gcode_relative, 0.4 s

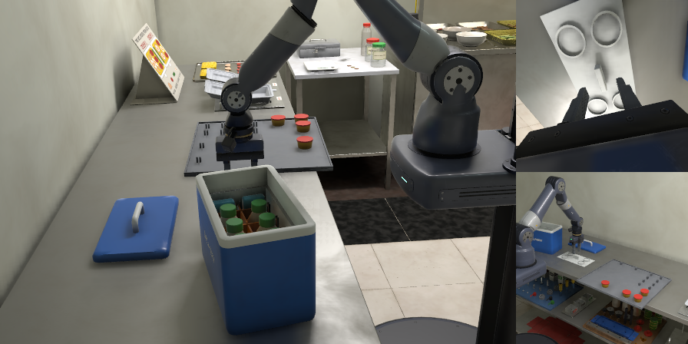R 540 -24 66, 0 0 -100, 100 0 0, 50. Base. Camera 541 1224 629, -3 -92 -39, -100 5 -4

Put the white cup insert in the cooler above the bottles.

G91 G1 X-1.4 Y0.9 Z-21.0 A0.0 B0.0 C0.0 S29.7
